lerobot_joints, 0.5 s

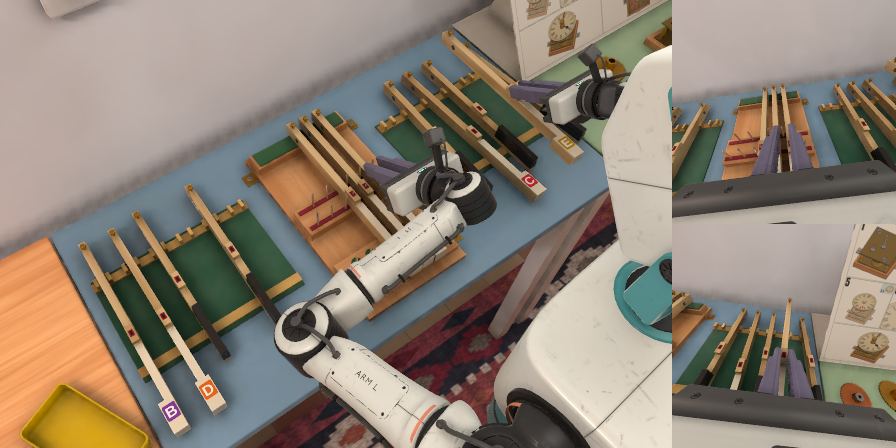R joints 28 87 -38 133 32 -55 -111, 510 -373 979, 81 -7 -59, -9 -100 0, 12. L joints 67 10 -77 108 16 -97 -102, 547 -34 976, 81 -6 -59, -7 -100 0, 17. Torso joints 354. Base. Camera 72 448 1870, 41 -33 -85, -63 -78 0
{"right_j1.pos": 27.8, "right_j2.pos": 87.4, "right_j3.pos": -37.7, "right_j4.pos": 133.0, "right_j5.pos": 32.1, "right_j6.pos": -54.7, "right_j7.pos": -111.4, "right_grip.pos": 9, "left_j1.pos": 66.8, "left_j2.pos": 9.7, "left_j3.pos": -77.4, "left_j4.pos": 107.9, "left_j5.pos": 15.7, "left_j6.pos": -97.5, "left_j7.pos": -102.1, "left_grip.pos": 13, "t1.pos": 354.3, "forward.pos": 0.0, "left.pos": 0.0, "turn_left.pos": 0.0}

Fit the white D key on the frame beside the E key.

{"right_j1.pos": 39.9, "right_j2.pos": 62.0, "right_j3.pos": -39.8, "right_j4.pos": 137.1, "right_j5.pos": 28.3, "right_j6.pos": -83.8, "right_j7.pos": -117.1, "right_grip.pos": 0, "left_j1.pos": 64.5, "left_j2.pos": 28.7, "left_j3.pos": -72.9, "left_j4.pos": 120.6, "left_j5.pos": 19.3, "left_j6.pos": -92.3, "left_j7.pos": -106.2, "left_grip.pos": 13, "t1.pos": 353.4, "forward.pos": -0.3, "left.pos": -0.1, "turn_left.pos": 0.0}
